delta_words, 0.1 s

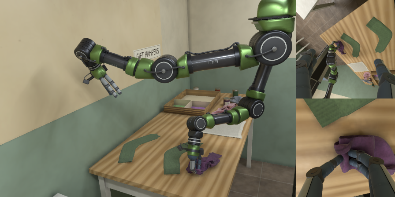R 179 697 1013, 7 99 14, 46 -15 88, 11, tips 0 -14 146, 12 14 147, -12 15 147. L -187 283 1060, 47 88 -1, -37 21 91, 126, tips 0 75 145, 12 -74 146, -12 -74 146. Base. Camera 1500, -2 29 96, 100 8 0

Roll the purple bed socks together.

R right 2 down 1 away 3 tipaway 3 tipright 1 close 11t500506500i500493500m500494500 L right 0t500500500i500500500m500500500 B500500500
